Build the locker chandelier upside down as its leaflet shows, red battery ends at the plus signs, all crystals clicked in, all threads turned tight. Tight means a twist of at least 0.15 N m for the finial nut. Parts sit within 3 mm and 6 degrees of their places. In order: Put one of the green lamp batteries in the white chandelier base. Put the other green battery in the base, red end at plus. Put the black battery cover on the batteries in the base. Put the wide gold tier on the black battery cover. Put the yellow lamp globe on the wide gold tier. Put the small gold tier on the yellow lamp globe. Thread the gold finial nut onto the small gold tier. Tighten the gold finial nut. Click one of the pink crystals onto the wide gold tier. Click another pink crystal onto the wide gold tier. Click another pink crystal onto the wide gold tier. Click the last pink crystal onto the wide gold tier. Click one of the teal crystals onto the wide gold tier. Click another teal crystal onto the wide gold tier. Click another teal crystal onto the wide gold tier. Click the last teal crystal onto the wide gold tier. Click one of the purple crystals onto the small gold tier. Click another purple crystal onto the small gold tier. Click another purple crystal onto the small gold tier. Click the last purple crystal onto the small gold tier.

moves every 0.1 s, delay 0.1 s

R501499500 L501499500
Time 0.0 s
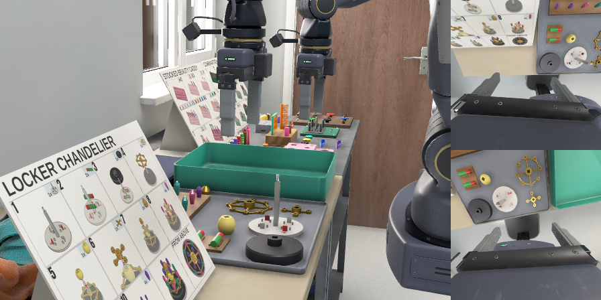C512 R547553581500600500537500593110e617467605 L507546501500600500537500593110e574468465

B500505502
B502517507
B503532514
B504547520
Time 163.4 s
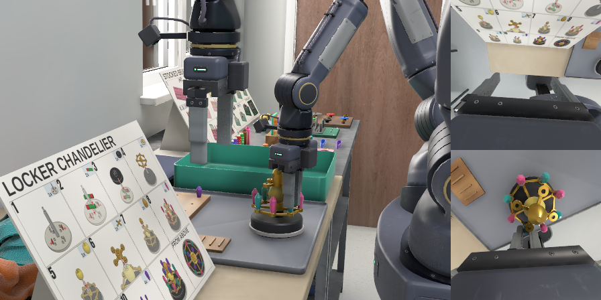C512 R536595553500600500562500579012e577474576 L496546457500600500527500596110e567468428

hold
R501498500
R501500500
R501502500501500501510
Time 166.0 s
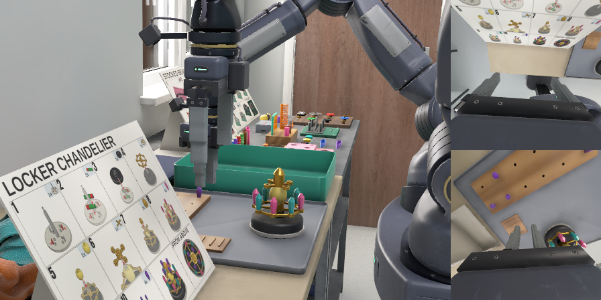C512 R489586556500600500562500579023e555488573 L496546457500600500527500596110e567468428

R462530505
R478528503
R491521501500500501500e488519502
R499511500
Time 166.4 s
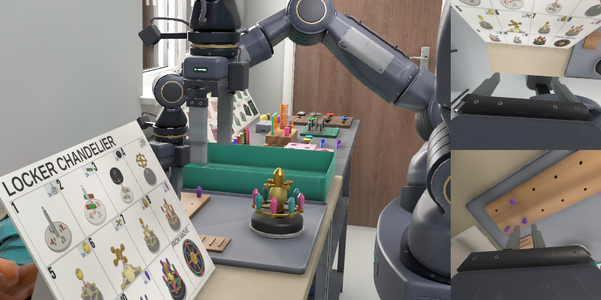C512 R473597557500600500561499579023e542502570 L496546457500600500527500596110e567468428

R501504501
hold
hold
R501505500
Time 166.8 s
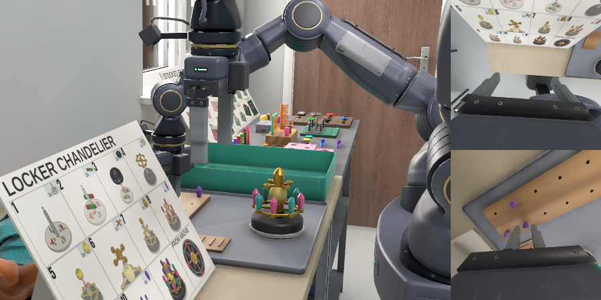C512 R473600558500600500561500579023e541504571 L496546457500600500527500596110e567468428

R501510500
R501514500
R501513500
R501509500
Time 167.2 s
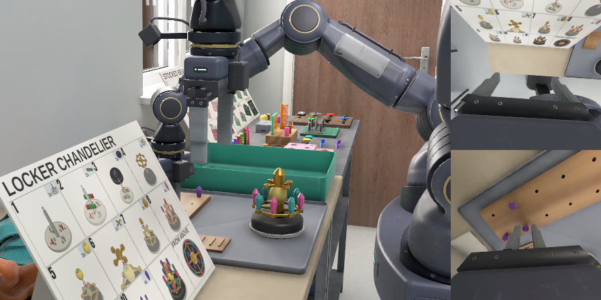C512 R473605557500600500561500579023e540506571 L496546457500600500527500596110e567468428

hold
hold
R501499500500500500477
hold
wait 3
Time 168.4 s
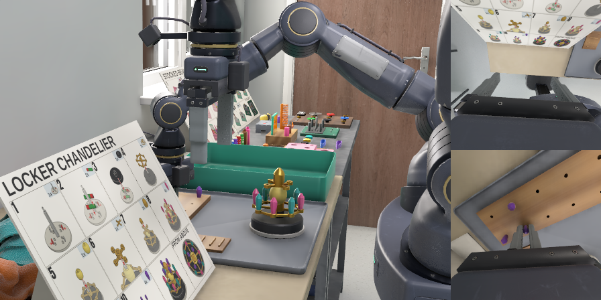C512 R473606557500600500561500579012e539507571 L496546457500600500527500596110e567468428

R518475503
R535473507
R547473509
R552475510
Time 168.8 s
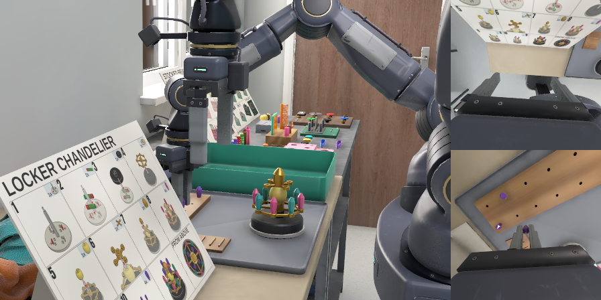C512 R482596559499600500561500579012e546498573 L496546457500600500527500596110e567468428

R554476511
R554477511500501499500
R555476511
R554477510
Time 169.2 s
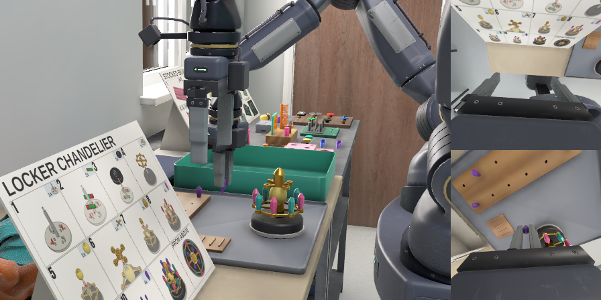C512 R503587564499600500561500579012e563483578 L496546457500600500527500596110e567468428

R552477510
R548480510
R535492507
R519504504
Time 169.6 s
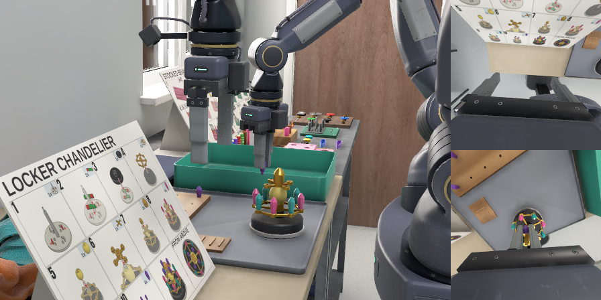C512 R523578569499600500562500579012e583473581 L497546457500600500527500596110e567468428

R507506502
hold
hold
hold
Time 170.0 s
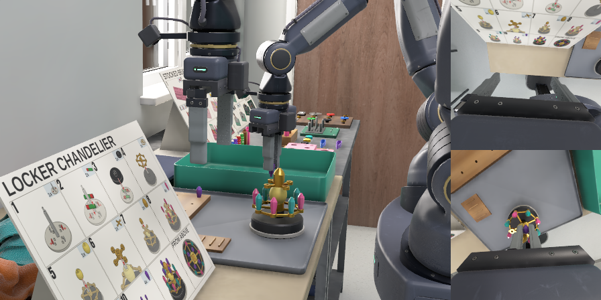C512 R526580570500600500562500579012e586472581 L496546457500600500527500596110e567468428

R501502499
R501505499
R501506500
R501505500
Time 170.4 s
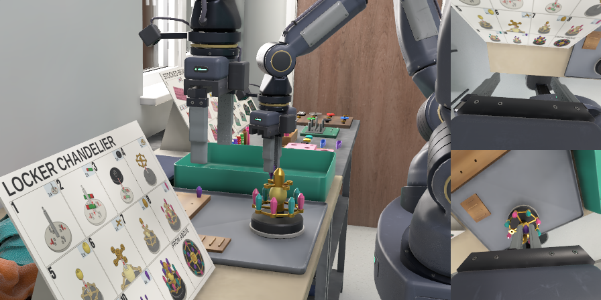C512 R526582570500600500562500579012e586472581 L496546457500600500527500596110e567468428

R501503500
hold
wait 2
R501502500
R501504500
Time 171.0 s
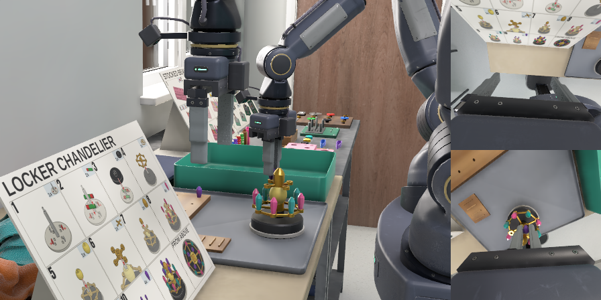C512 R526583570500600500562500579012e585473581 L496546457500600500527500596110e567468428

R501505500
R501507500
hold
hold
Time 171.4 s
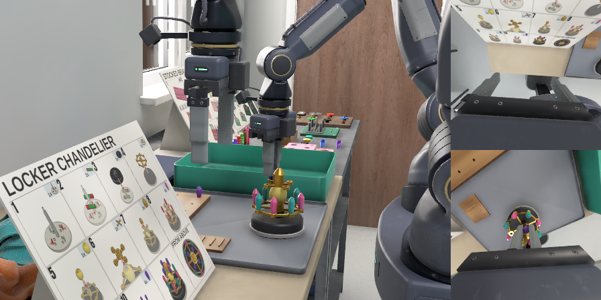C512 R526583570500600501562500579012e584473581 L497546457500600500527500596110e567468428

R501503500
R501500500
R501498500
R501496500
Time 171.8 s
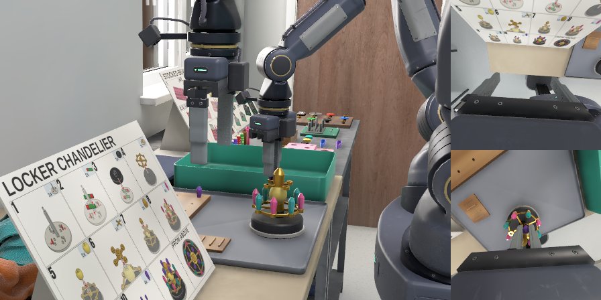C512 R526583570500600500562500579012e584473581 L496546457500600500527500596110e567468428

hold
hold
R501497499499500500500
hold
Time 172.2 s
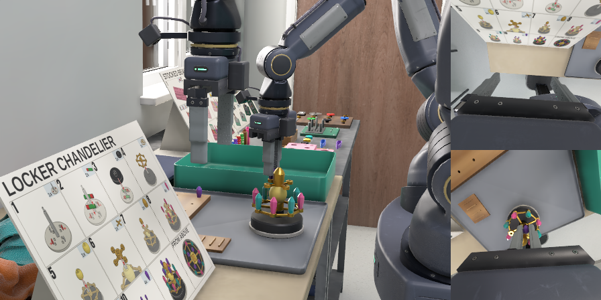C512 R526583570500600501562500579012e585473581 L496546457500600500527500596110e567468428

R501497500
hold
R501499500
R501501500
R501502499500500500510
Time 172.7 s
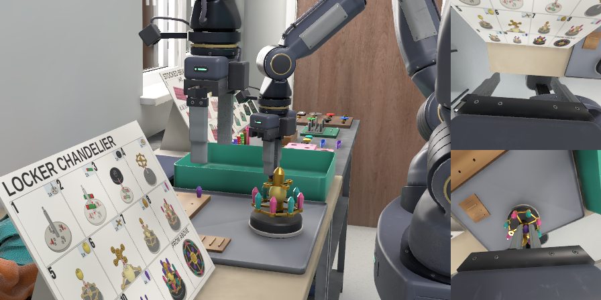C512 R526583570500600500562500579012e585473581 L496546457500600500527500596110e567468428

R502501499500500500506
hold
hold
hold
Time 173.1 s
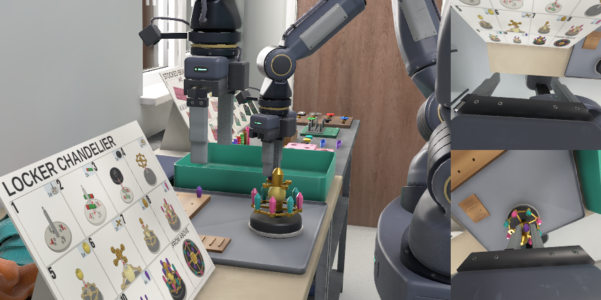C512 R526583570500600500562500579018e585473581 L496546457500600500527500596110e567468428

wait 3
R501493500
R500486499
R494477497
R486474494500500500505
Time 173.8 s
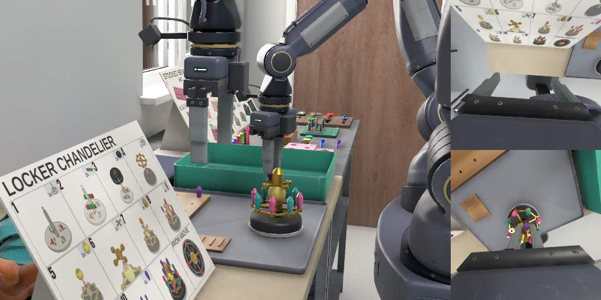C512 R526581570500600500562500579018e586472581 L496546457500600500527500596110e567468428

R473488489
R463507484e462514499
R456518482
R455520482
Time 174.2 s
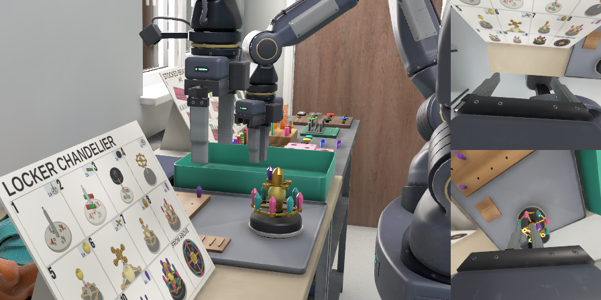C512 R516576565500600500561500579018e580474580 L496546457500600500527500596110e567468428

R456518482
R456518482
R456518482
R456519481
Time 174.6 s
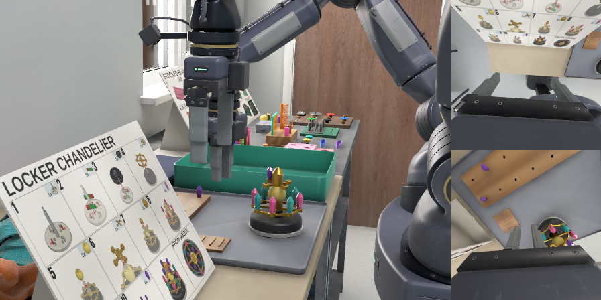C512 R498584557500600500562500579023e561483575 L496546457500600500527500596110e567468428

R456519481500499501500
R456519482
R459518484
R464518486
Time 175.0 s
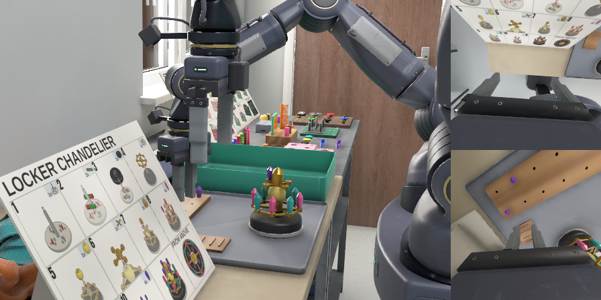C512 R479592549501600500561500579023e546496568 L496546457500600500527500596110e567468428

R478517491
R492515497
R500508500
hold
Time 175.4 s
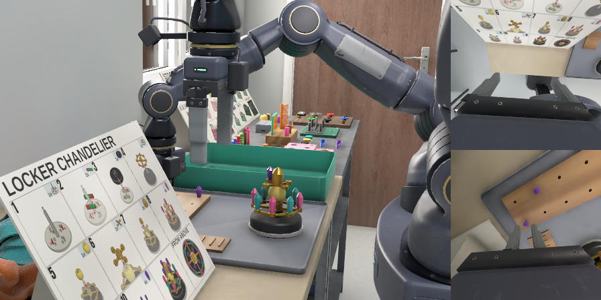C512 R469600544500600500561500579023e538507563 L496546457500600500527500596110e567468428

R501499500
hold
R501501501
R501505501
R501511500
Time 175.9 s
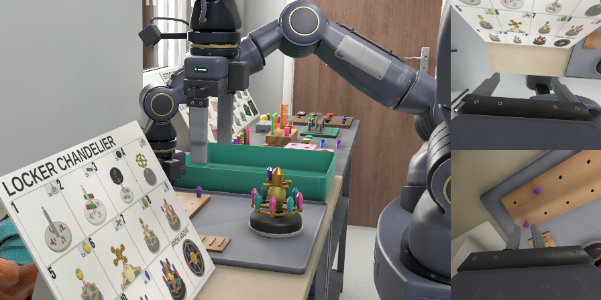C512 R469600544500600500561500579023e537507563 L496546457500600500527500596110e567468428

R501514500
R501513501
R501508501
hold
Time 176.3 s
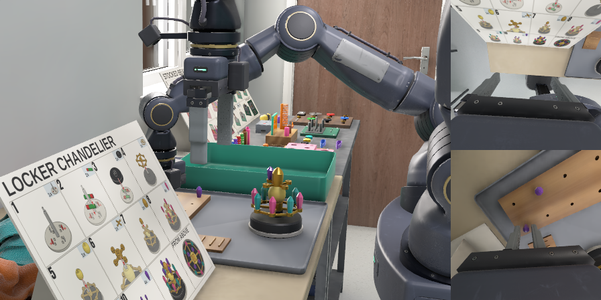C512 R469605544500600500561500579023e536510563 L496546457500600500527500596110e567468428

hold
R501499500500500500477
hold
R501499500
hold
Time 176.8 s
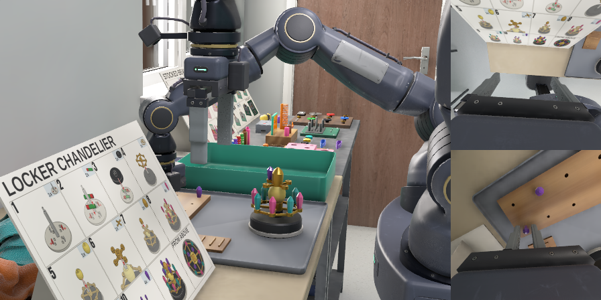C512 R469606544500600500561500579021e536510562 L496546457500600500527500596110e567468428

hold
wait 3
R501491501
R501481501
R501466500
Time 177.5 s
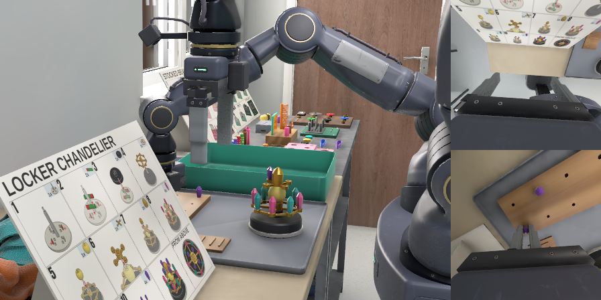C512 R469606544500600500561500579012e536510563 L496546457500600500527500596110e567468428

R505455500
R517451502
R532458506e529464514
R544469509
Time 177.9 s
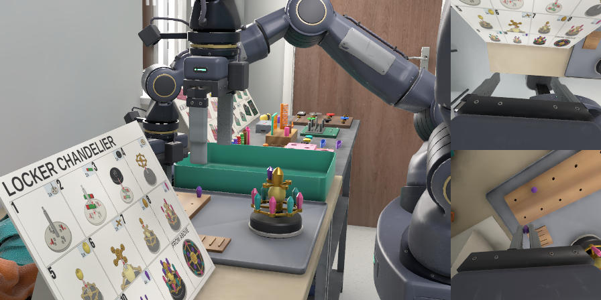C512 R472589545500600500561500579012e542500564 L496546457500600500527500596110e567468428

R552478510
R557485510
R558489510
R558491511500501499500
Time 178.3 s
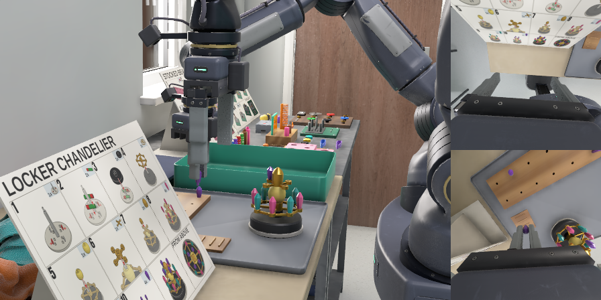C512 R491579549499600500561500579012e558484571 L496546457500600500527500596110e567468428

R557491511
R558490511
R557491510
R554499510
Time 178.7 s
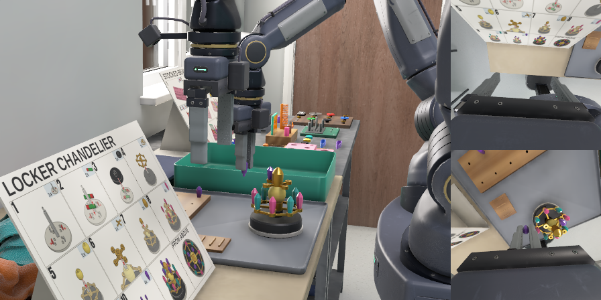C512 R514575554499600500562500579012e577474576 L496546457500600500527500596110e567468428

R548507508
R529514505
R513516502
R503511501
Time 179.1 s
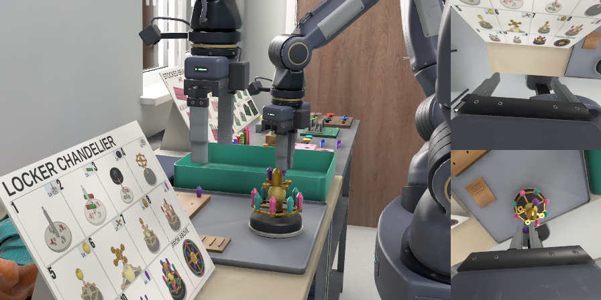C512 R532577558500600500562500579012e590470578 L497546457500600500527500596110e567468428

hold
hold
hold
R500502500
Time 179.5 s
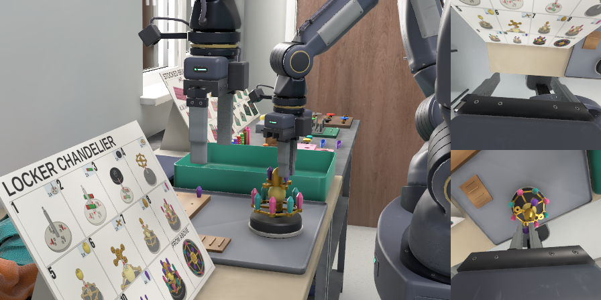C512 R533580558500600500562500579012e589470578 L496546457500600500527500596110e567468428

R500505501
R500506501
R501505500
R501503500
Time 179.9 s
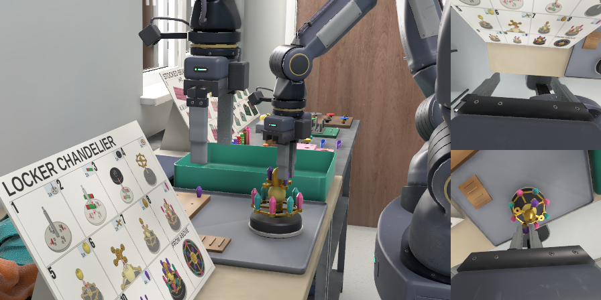C512 R533582558500600500562500579012e587471578 L496546457500600500527500596110e567468428

hold
hold
hold
R501502500
R501504500
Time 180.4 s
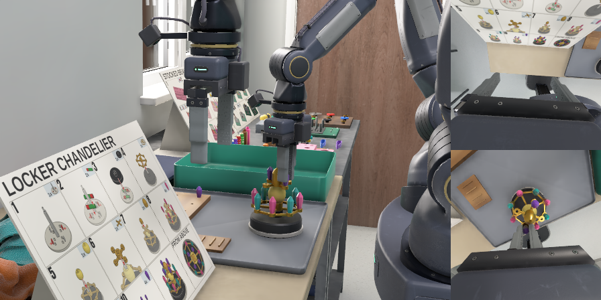C512 R533583558500600500562500579012e587471578 L496546457500600500527500596110e567468428

R501505500
R501507500
hold
hold
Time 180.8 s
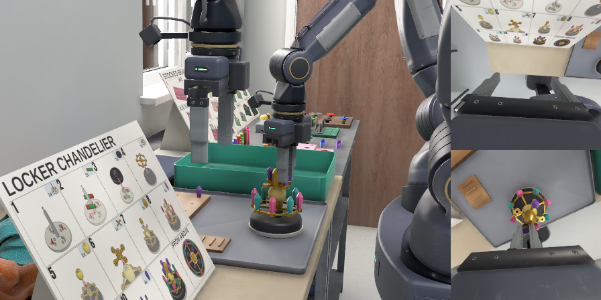C512 R533584558500600500562500579012e586471578 L497546457500600500527500596110e567468428

R501503500
R501501500
R501498500
R501496500
hold
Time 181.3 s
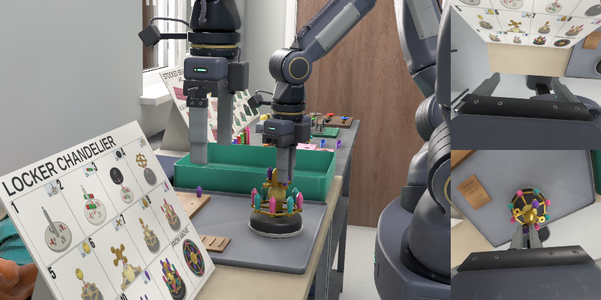C512 R533583558500600500562500579012e586471578 L496546457500600500527500596110e567468428

hold
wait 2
R501499500
R501501500500500501510
R501501500500500500506
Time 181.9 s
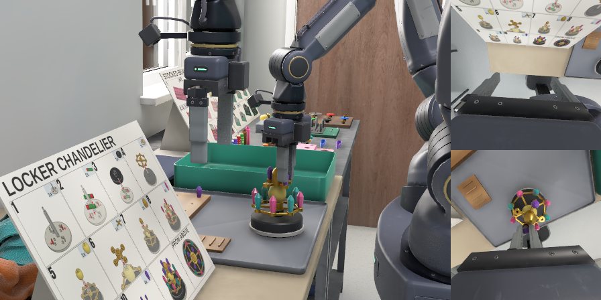C512 R533583558500600500562500579012e586471578 L496546457500600500527500596110e567468428

hold
hold
hold
hold
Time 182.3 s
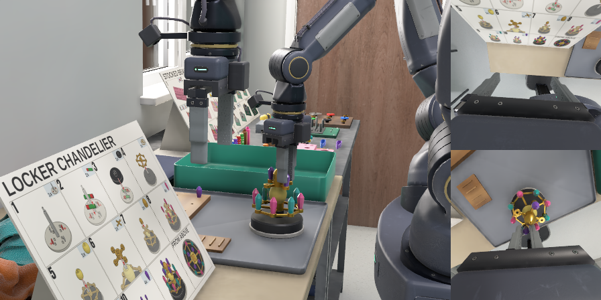C512 R533583558500600500562500579018e586471578 L496546457500600500527500596110e567468428

hold
hold
R501492500
R501482500
R497468503500499501500
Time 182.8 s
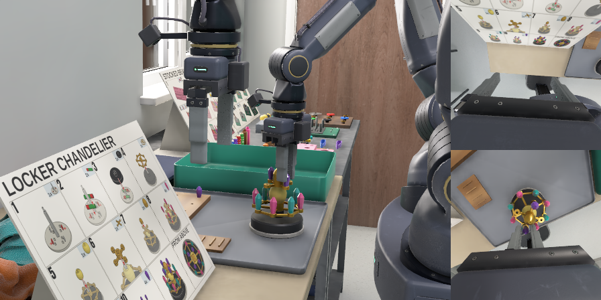C512 R533582558500600500562500579018e587471578 L496546457500600500527500596110e567468428

R493462509500496501500
R482477523500490500500
R471499536500485499505
R466516542500482499500
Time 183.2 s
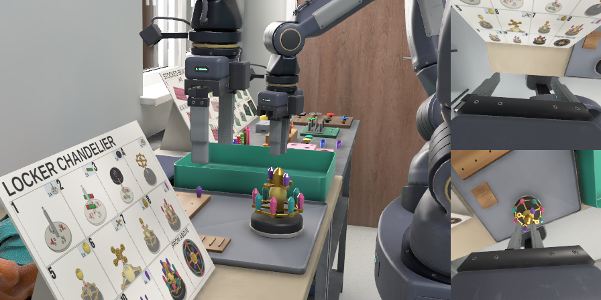C512 R527571564500600500554500584018e593470579 L497546457500600500527500596110e567468428

R465522542500482500500
R467523540500482501500e468522520
R467523540501483501500
R467523542501482501500
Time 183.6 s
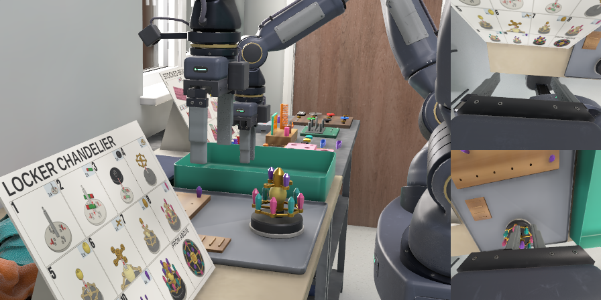C512 R512579581500600499531501595023e579477585 L496546457500600500527500596110e567468428

R466523541500482501500
R466523541500482501500
R466524541501482501500
R467524540501483500500
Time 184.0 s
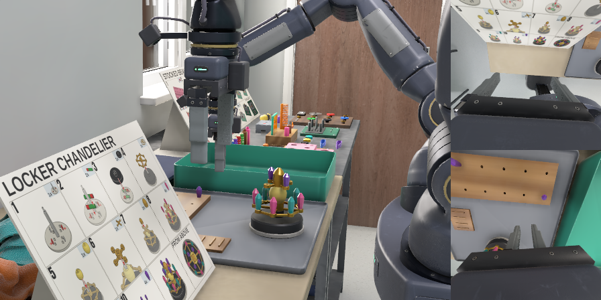C512 R497589597500600499506501600023e566489593 L496546457500600500527500596110e567468428

R470523536500485500500
R480522524500490501500
R492518510501495501500
R499510502
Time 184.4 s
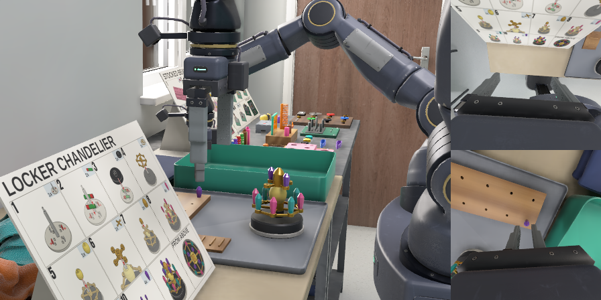C512 R487599609501600499488501599023e556504598 L496546458500600500527500596110e567468428

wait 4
R500499499
hold
hold
R501499499
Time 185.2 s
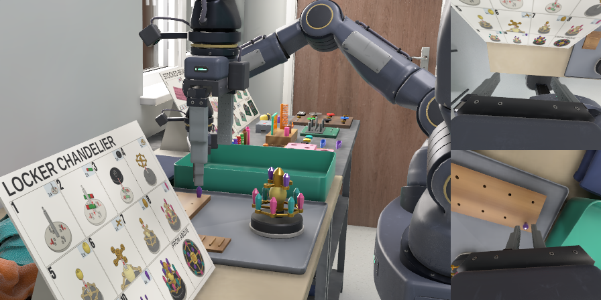C512 R486600609500600500487500599023e555506598 L496546457500600500527500596110e567468428

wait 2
R501504499
R501510499
R501514500
R501513500
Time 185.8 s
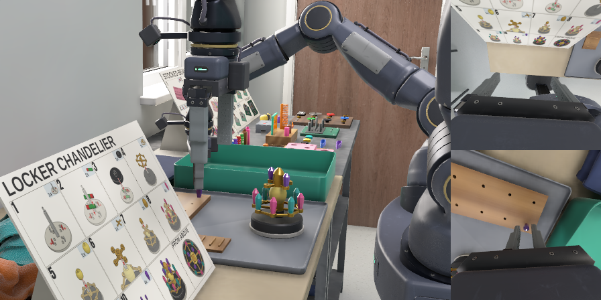C512 R486603609500600500487500599023e554506598 L496546457500600500527500596110e567468428

R501508500
hold
hold
R500500499500500501477
hold
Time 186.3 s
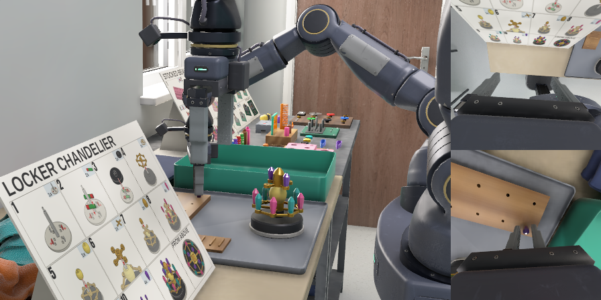C512 R486606609500600500487500599023e553508599 L496546457500600500527500596110e567468428

R501499500
hold
hold
hold
R501492499
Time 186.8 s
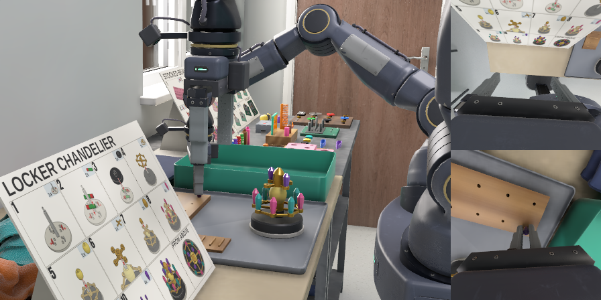C512 R486606609500600500487500599012e554508599 L496546457500600500527500596110e567468428

R502485497
R509477487
R518476475
R525475465
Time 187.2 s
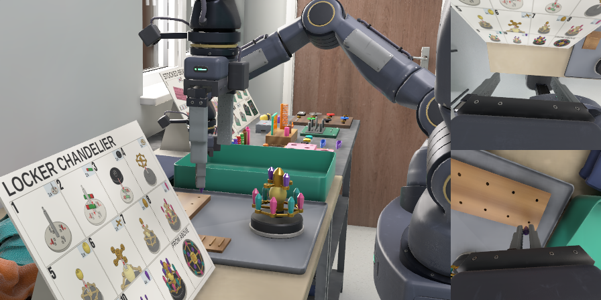C512 R488600606499600500487500599012e556504598 L496546458500600500527500596110e567468428

R529478460
R531479457
R531479456
R530480457e522476488
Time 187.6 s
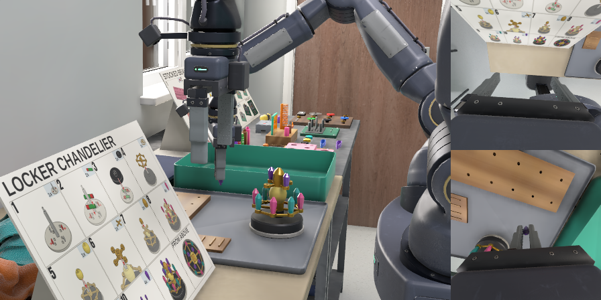C512 R500591590499600500487499599012e565490593 L496546457500600500527500596110e567468428

R530480458
R530480458499501499500
R530479457
R529481460
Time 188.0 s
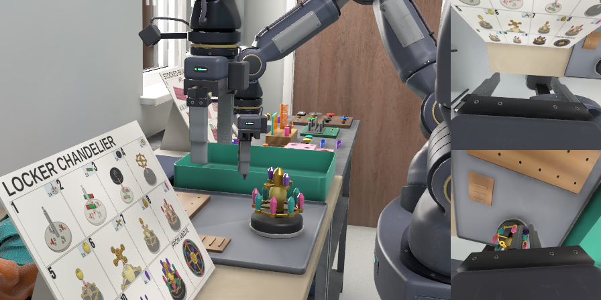C512 R513583573500600500488500599012e575480587 L496546457500600500527500596110e567468428

R527484464
R518495475
R509505487
R503507496
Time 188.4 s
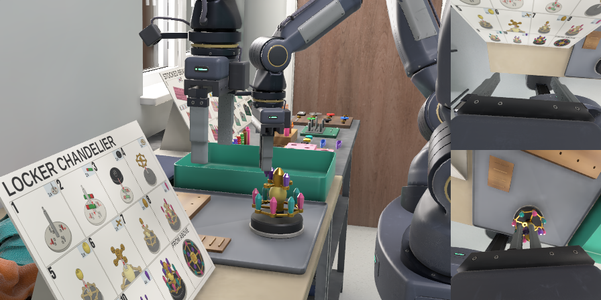C512 R523579561500600500488500599012e583474583 L497546457500600500527500596110e567468428

R502503499
hold
hold
R501502500
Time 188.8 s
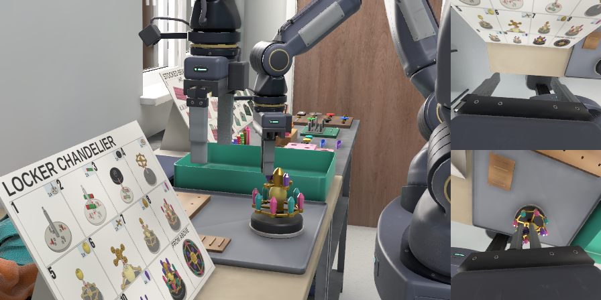C512 R523580560500600499488501599012e582474582 L496546457500600500527500596110e567468428

R501504501
R501506501
R501505500
R501503500
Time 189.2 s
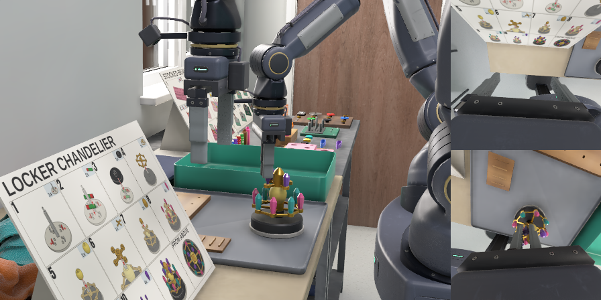C512 R523582560500600499488501599012e581475583 L496546457500600500527500596110e567468428

hold
hold
R502499500
R503496500
